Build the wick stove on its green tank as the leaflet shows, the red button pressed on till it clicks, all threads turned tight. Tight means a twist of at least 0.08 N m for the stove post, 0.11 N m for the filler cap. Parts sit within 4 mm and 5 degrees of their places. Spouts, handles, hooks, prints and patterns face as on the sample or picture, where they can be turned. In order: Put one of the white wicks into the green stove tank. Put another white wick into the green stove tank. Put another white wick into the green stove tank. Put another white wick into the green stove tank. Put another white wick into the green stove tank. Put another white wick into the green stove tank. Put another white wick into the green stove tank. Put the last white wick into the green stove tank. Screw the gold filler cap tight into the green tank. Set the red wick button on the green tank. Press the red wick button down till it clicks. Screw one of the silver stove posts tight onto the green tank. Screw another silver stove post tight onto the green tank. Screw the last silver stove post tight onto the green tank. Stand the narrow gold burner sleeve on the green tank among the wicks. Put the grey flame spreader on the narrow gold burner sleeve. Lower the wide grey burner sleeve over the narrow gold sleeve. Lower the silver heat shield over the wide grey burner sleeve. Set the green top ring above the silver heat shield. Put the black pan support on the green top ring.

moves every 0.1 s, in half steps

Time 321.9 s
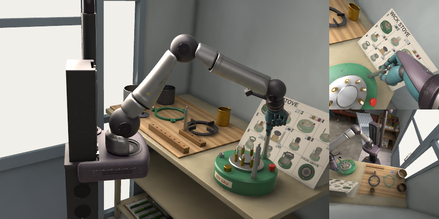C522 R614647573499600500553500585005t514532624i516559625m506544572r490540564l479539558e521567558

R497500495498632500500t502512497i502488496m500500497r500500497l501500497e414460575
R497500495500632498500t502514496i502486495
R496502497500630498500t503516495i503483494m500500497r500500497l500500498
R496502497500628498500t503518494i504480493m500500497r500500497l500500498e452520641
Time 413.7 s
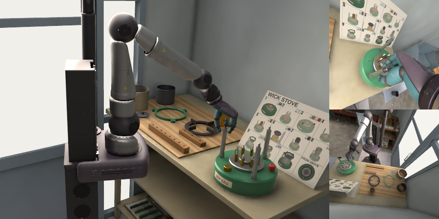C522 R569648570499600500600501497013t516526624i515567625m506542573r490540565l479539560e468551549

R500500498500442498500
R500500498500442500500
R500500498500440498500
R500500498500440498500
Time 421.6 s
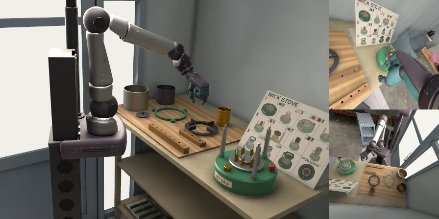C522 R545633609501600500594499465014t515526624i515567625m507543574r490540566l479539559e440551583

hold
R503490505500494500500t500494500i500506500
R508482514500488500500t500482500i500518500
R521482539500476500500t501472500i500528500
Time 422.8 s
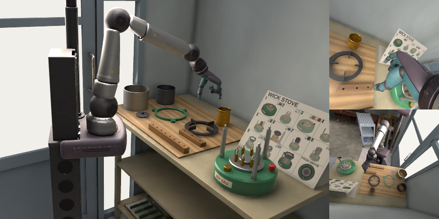C522 R562638640500600499597500523057t515497624i515596625m507543575r490540566l479539559e459553604

R567548615502438500500
R565548615502438500500
R565548615502438500500
R565546615502436498500
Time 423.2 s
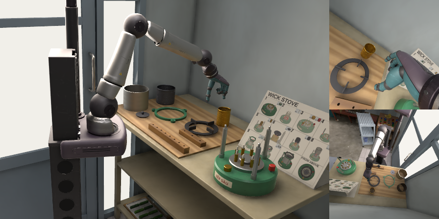C522 R573645659499600499584501554057t515497624i515596625m507543575r490540566l479539559e477559611

R565546615502436498500
R565550615502438500500
R564554612502438500500
R558560601502442500500
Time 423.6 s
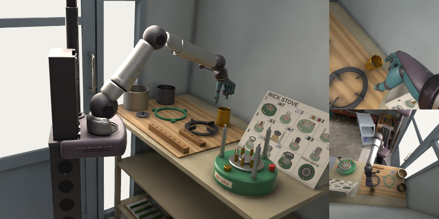C522 R584653677500600499561501579057t515497624i515596625m507543575r490540566l479539559e496571615

R549562585504446501500
R533558559504460499500
R520550534502472498500
R508534514
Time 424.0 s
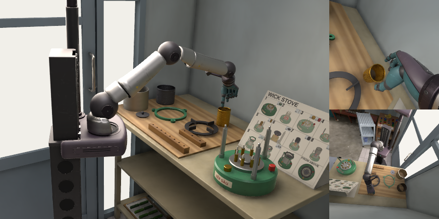C522 R590661688500600499541501591057t515497624i515596625m507543575r490540566l479539559e510586618

hold
hold
hold
hold
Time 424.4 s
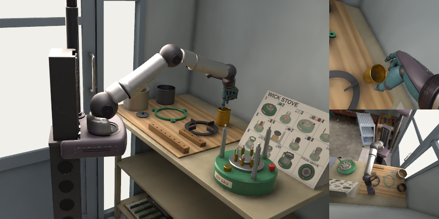C522 R591664690500600500537500593057t515497624i515596625m507543575r490540566l479539559e512588618

hold
R498500498
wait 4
R499500496
hold
hold
R499510496
R497522495
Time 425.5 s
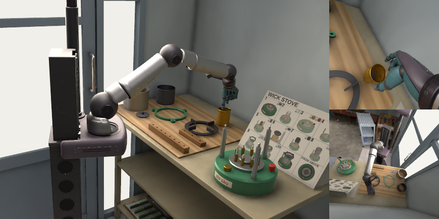C522 R591664690500600500537500593057t515497624i515596625m507543575r490540566l479539559e512588618

R497538495
R497544495502498500500
R497540495
R499530496
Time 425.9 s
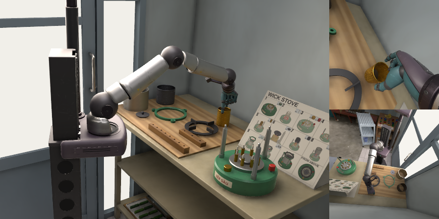C522 R591671689500600500536500593057t515497624i515596625m507543575r490540566l479539559e513590618

R498518498500500500500
hold
hold
hold
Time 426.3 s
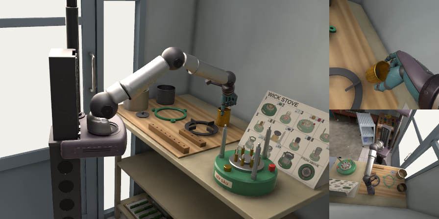C522 R591673689500600500536500593057t515497624i515596625m507543575r490540566l479539559e514591618

hold
Rt500506500i500495500
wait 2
Rt500505500i500496500
Rt499505500i500496500
Rt500505500i500495500
Rt500501500i500495500
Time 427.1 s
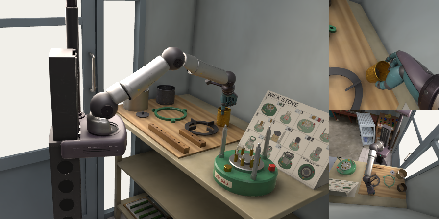C522 R591673689500600500536500593045t515506624i515589625m507543575r490540566l479539559e514591618

Rt500506500i500495500m500500499r500500499
Rt501513500i501488500m500500497r500500497l500500498
Rt501520499i502483499
Rt501518499m500500497r500500497l501500497
Rt500519499i501481499m500500497r500500497
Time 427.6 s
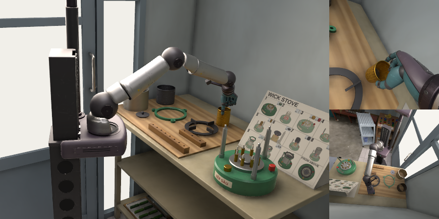C522 R591673689500600500536500593043t515508624i516587625m507544571r490540563l479539557e514591618

Rm500500497r500500497l501501498
Rm500500497r500500497l500500498
Rt501519498m500500497r500500497l500500498
hold
R498496498m500500497r500501497l500501498
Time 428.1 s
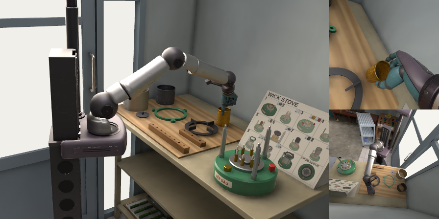C522 R591673689500600500536500593042t515508624i515587625m507544567r490540559l479540554e514591618

R498482498
R497466493t501518499m500500497l500501498
R499448484500504500500
R499440465500508500500m500501498r499501499l500501499
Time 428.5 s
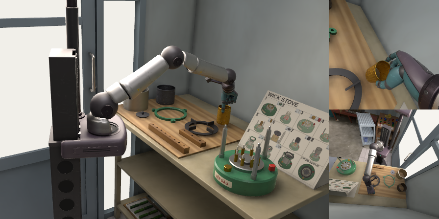C522 R591669689500600500536500593042t515508624i515587625m507544564r490541557l478541552e513589617

R499436431500516500500
R499440398500520500500e462436454
R500446372500524500500r500502499e458432443
R501454358500524500500e457436439
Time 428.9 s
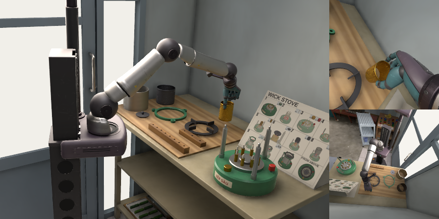C522 R591659676500600500545500589043t515508624i515587625m507545563r490542556l478542551e507580611

R500460353500524500500
R501464349500524500500
R501466349500526500500
R501466349500526502500
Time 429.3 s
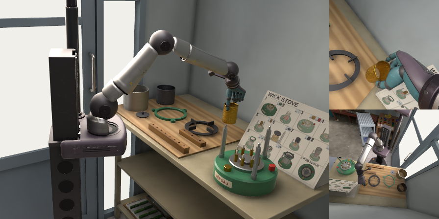C522 R591653653500600500557500582043t515508624i515587625m507545563r490543556l478542551e500571600

R501466349500526502500
R501466349500524500500
R501466349500524500500
R501466349500524500500
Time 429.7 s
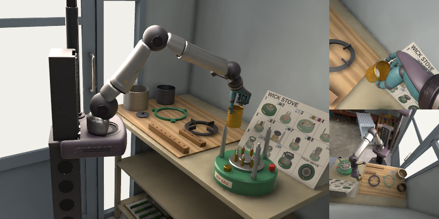C522 R592648629500600500568500574043t515508624i515587625m507545563r490543556l478542551e494565592

R500466351500524500500
R500468351498526500500
R500466351498526500500
R500466351500526500500
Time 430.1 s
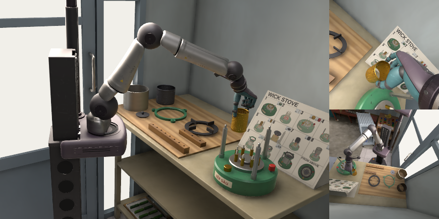C522 R592642606500600500577500564043t515508624i515587625m507545563r490543556l478542551e489563586

R501466349500524500500e487496473
R501468349500524502500
R500470351500524502500
R500476353500524500500
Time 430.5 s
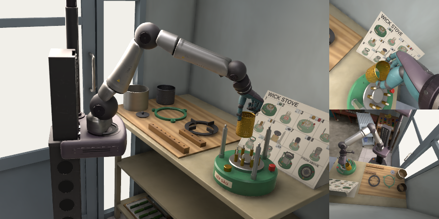C522 R593637582500600500585500553043t515508624i515587625m507545563r490543556l478542551e488562581

R500488364500524500500
R499502382498520500500
R498516416498516500500
R499526451
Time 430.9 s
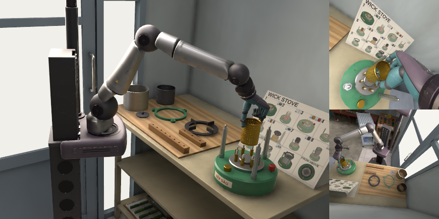C522 R593636562500600500591500542043t515508624i515587625m507545563r490543556l478542551e489564576

R498524477500506500500
hold
hold
hold
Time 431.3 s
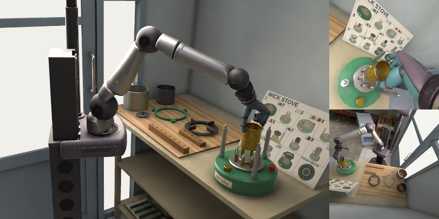C522 R593639559499600500592500540043t515508624i515587625m507545563r490543556l478542551e490564575

hold
hold
R498500500
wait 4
R498500502
hold
hold
R494508499
R491518496
R489530496
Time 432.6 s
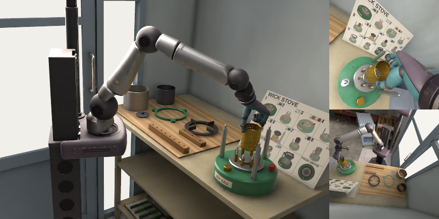C522 R593640559499600500592501540043t515508624i515587625m507545563r490543556l478542551e490564575

R493540497
R494552499
R498558500
R498554500
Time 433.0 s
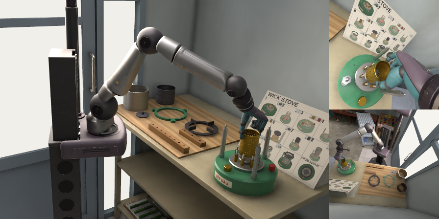C522 R592647559499600500592500540043t515508624i515587625m507545563r490543556l478542551e491565574

R498546500
R496536499
R496528499
hold
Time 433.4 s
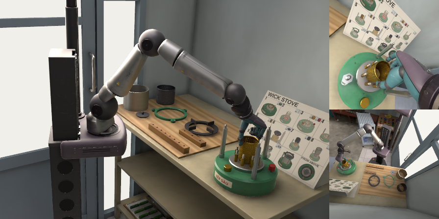C522 R592653559499600500592501540043t515508624i515587625m507545563r490543556l478542551e492567572

hold
R498504502
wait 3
Rt501514499i501486499
R498500502t500505500i500495500
Rt500499500i500501500
R498496500t500497500i500503500
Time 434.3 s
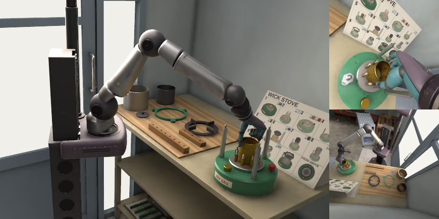C522 R592654559499600500592501540045t515506624i514589625m507545563r490543556l478542551e493567572

R498486500t500495500i500505500
R498474500t501492500i501507500m500499505r500498504l500499501
R498470500t501494500i501504500m500498507r500499504l501498505
R498472500t500497500m500498508r500498507l500499504
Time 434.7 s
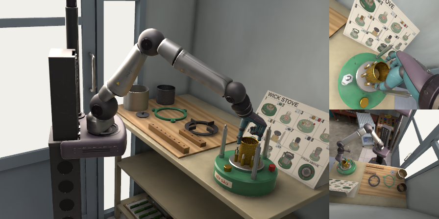C522 R592651559499600500592501540055t515499624i515595625m507543568r490541559l478540554e492566573

Rm500500506l500499503
Rm500501504r500500504l500500502
Rm500501503r500500502
Rr500500502l501500502
hold
Rr500500502l500500502
